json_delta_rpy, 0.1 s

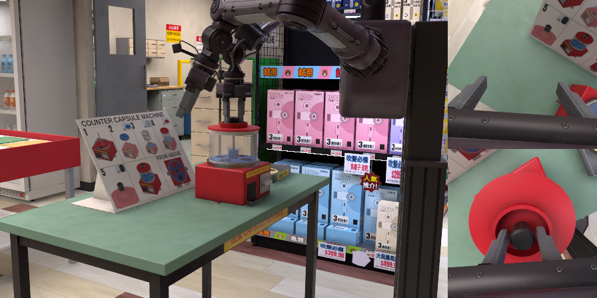R 469 24 252, 0 0 -100, -64 -76 0, 43. L 533 309 304, 41 7 -91, 17 -98 0, 106. Base. Camera 66 1577 420, 27 -95 -16, -96 -27 1

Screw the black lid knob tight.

{"right": {"position": {"x": 0.1, "y": 0.6, "z": 0.0}, "rotation": {"roll": 0.0, "pitch": -0.1, "yaw": 12.1}}}
